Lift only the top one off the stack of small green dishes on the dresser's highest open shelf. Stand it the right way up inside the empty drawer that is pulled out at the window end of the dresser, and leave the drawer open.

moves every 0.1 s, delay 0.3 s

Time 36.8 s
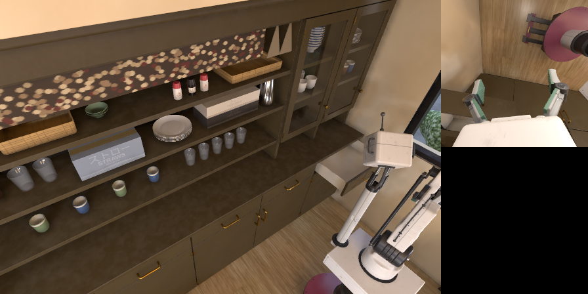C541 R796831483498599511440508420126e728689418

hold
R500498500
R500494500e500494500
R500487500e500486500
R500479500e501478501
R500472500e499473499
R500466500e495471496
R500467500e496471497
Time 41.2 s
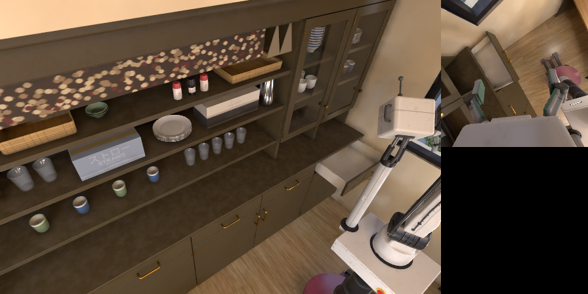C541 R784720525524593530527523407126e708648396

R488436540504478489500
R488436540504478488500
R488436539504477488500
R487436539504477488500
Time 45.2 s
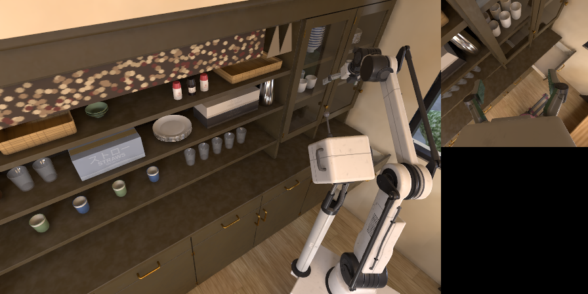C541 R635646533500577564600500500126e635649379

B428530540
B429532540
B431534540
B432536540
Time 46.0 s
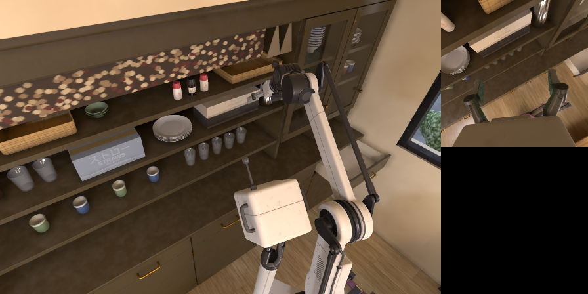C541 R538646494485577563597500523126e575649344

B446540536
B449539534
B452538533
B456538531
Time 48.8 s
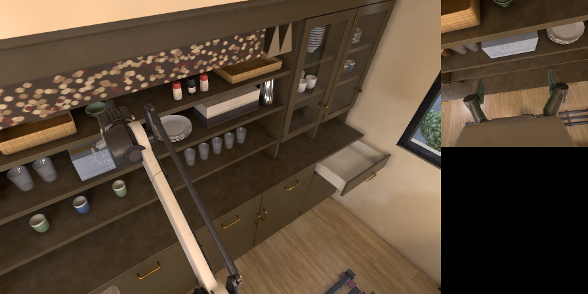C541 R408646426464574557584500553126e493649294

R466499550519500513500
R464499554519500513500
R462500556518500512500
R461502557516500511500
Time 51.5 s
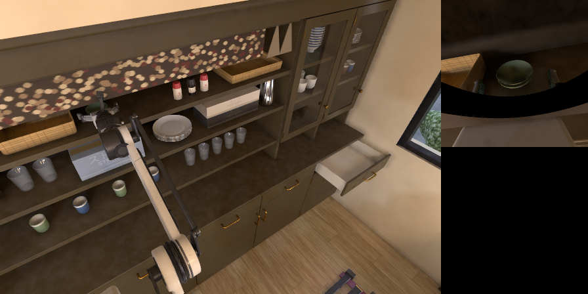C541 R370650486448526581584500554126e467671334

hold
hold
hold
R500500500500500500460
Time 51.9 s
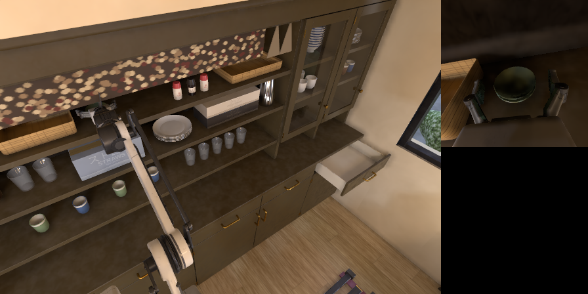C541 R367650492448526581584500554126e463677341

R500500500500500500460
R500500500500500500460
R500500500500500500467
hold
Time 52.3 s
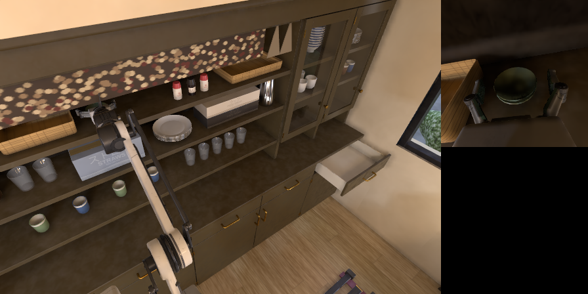C541 R367650492448526582584500554116e463677341

hold
hold
R500500500500500500493
hold
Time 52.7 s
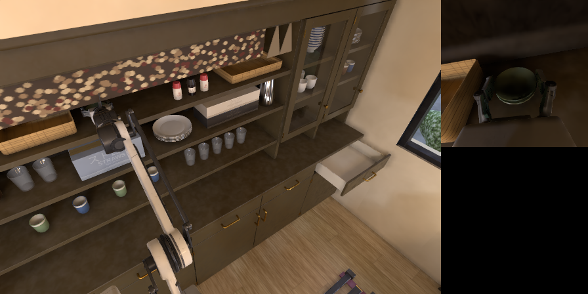C541 R367650492448526582584500554089e463677341

hold
R501496499501500501504
R501492499502500502500
R502490498503500502500
R502491497504500503500
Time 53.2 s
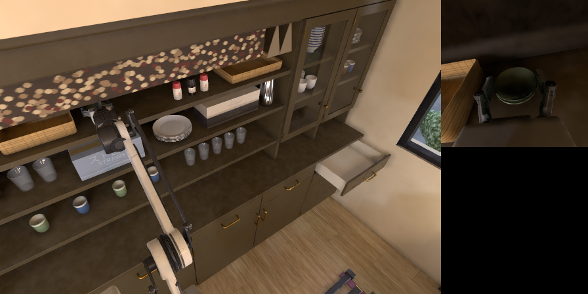C541 R367650492448526582584500554089e463677341

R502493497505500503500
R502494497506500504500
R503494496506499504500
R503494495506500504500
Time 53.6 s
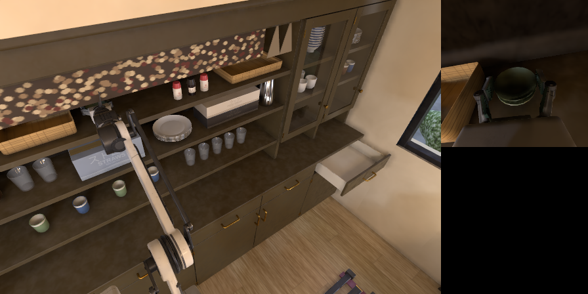C541 R367647491448521583584500554089e464675338

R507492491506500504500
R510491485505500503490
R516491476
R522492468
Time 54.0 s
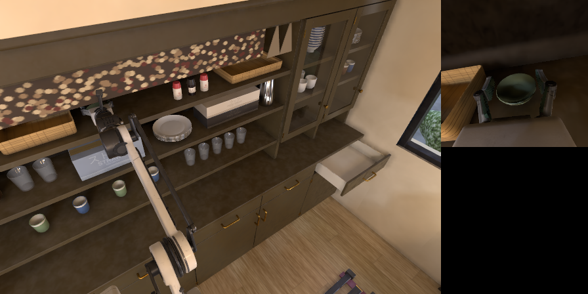C541 R368645489447513584584500554090e467670334

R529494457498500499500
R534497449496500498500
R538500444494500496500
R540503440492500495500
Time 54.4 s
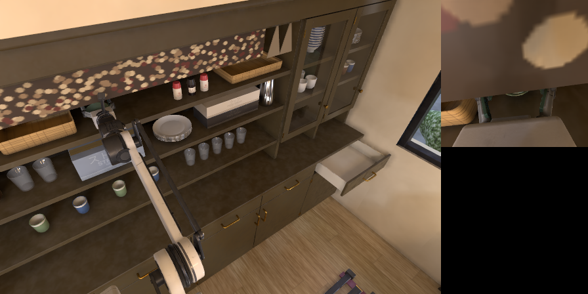C541 R374642480446510584584500554090e475661322

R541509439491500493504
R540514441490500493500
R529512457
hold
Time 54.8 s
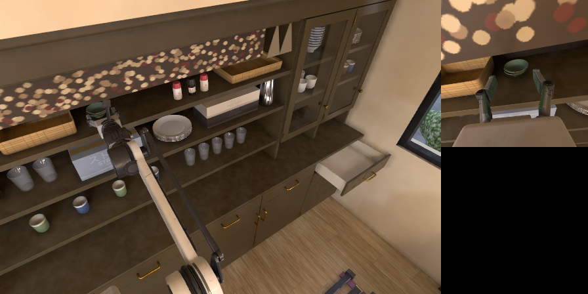C541 R387643461447518583584500554083e487652303

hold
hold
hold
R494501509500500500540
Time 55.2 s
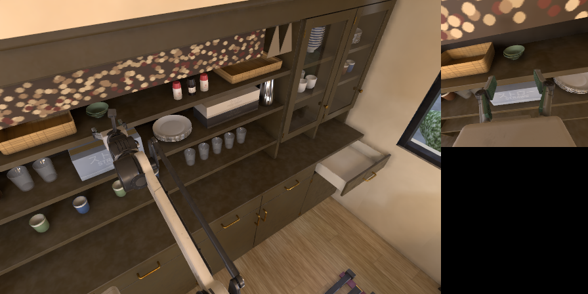C541 R394646450448525582584500554083e494649292

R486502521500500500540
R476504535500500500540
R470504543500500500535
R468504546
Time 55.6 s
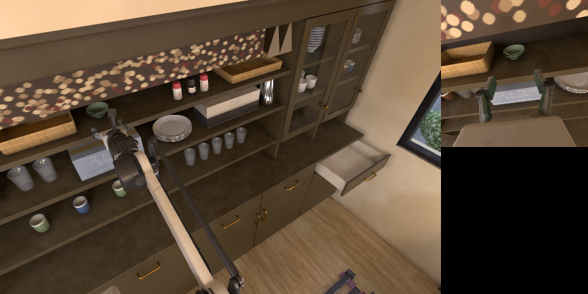C541 R392646452448525582584500554091e492649295

R469504546
R475504538500500500500
R481503528
R489502516
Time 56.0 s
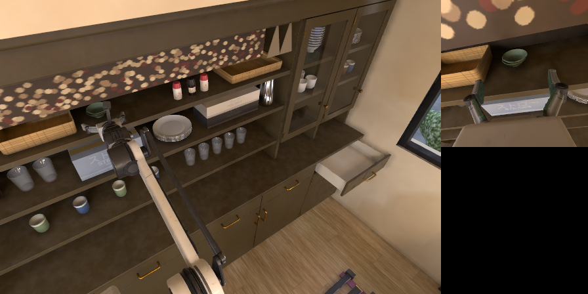C541 R383648467448526581584500554126e482654310

hold
hold
hold
hold
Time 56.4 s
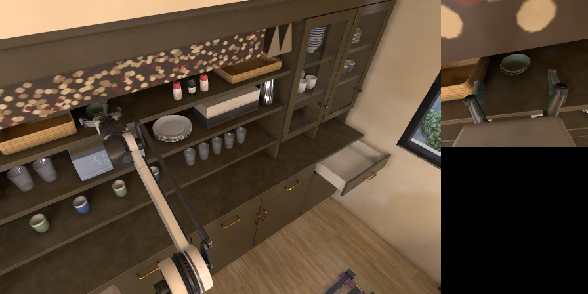C541 R378649474448526581584500554126e477659318

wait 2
R496501508
R491503517
R487504525
R485504527500501500500
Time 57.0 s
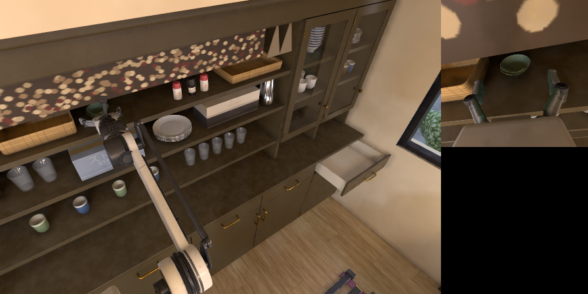C541 R378648474448526581584500554126e477659319

R484503527
R483502526
R484502524
R487501520
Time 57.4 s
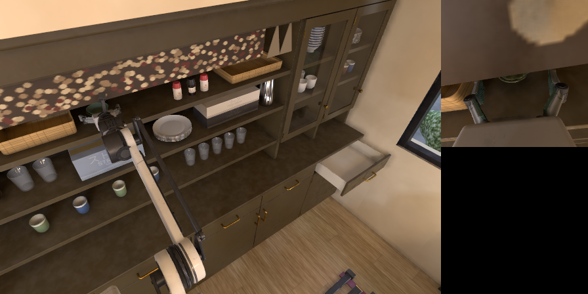C541 R374649483449526582585500553126e471665328

R490500515
R492500512
R494500509
hold
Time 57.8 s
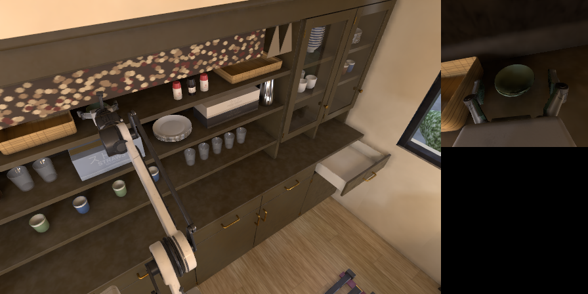C541 R369650490449526582585500553126e465674337

hold
R500500500
hold
hold
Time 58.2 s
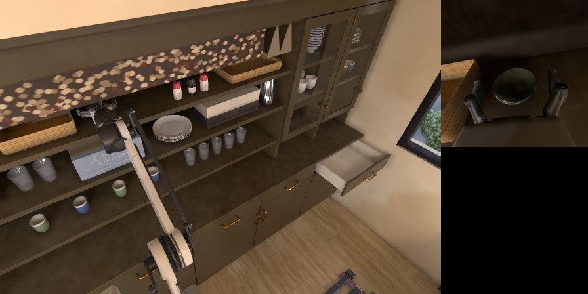C541 R368650492449526582585500553126e463677341

R500500500500500500460
R500500500500500500460
R500500500500500500460
R500500500500500500463
hold
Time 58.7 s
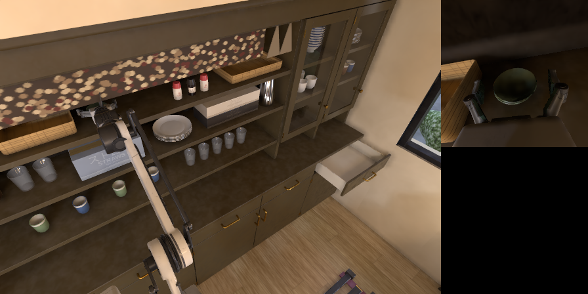C541 R368650492449526582585500553124e463677341

hold
hold
hold
R500500500500500500492
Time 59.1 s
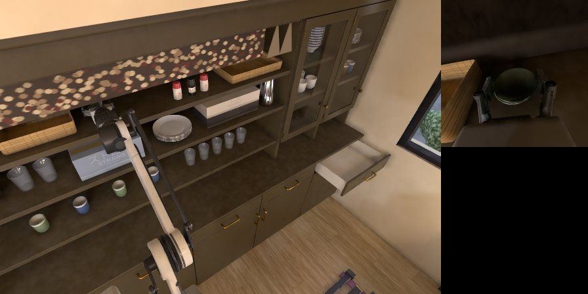C541 R368650492449526582585500553089e463677341

hold
hold
hold
R501496499501500500500
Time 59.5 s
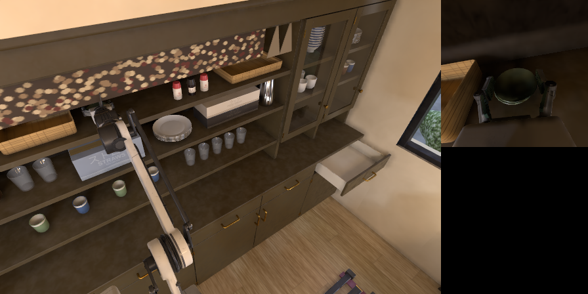C541 R368650492449526582585500553089e463677341

R501492498502500501500
R502490498503500502500
R502491497504500503500
R502494498505500503500
R502495497505500504500
R502495496506500504500
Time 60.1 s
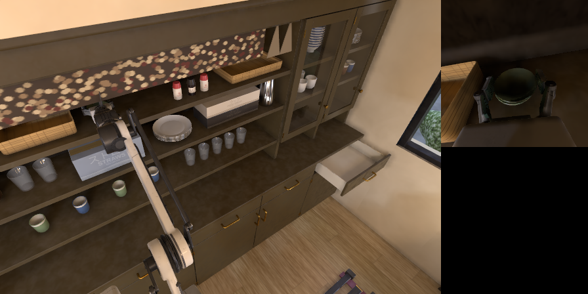C541 R368648492448523582585500553089e464676339

R503494494506500504500
R506492490506500504500
R510490484505500503500
R516490476
